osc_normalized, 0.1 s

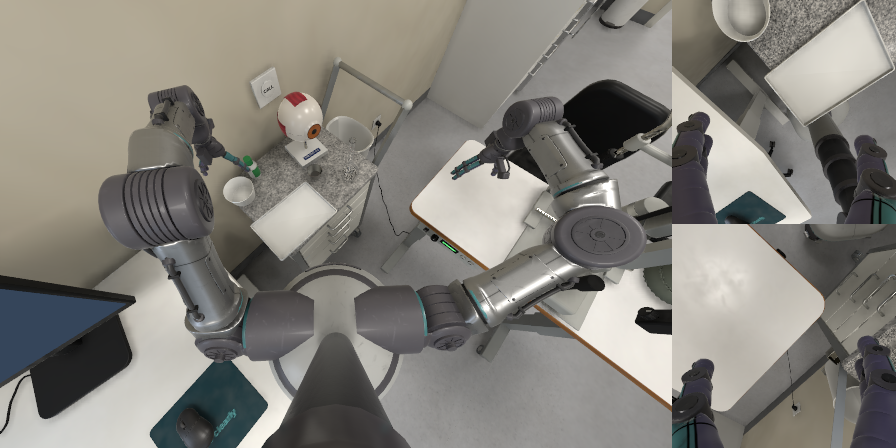R 339 -359 299, 0 0 -100, 0 100 0, 83, tips 0 -50 96, 8 49 97, -8 49 97. L 363 248 318, 0 0 -100, 0 -100 0, 83, tips 0 50 96, 8 -49 97, -8 -49 97. Camera 36 -2 771, 36 -1 -93, -4 -100 0

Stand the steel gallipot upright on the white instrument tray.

[0.000, 0.000, -0.031, 0.000, 0.000, 0.000, -1.00, 0.000, 0.000, 0.000, 0.000, 0.000, 0.000, 0.000, 0.000, 0.000, 0.000, 0.000, -0.031, 0.000, 0.000, 0.000, -1.00, 0.000, 0.000, 0.000, 0.000, 0.000, 0.000, 0.000, 0.000, 0.000]
